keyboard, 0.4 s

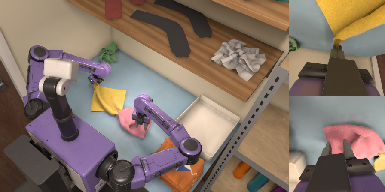R 32 1152 755, 0 100 0, -95 0 31, 40. L -285 1139 1079, -44 82 37, -64 0 -77, 3. Base. Camera 1189, 3 76 65, 100 -4 0

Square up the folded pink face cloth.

R> a1 f5 L> x1
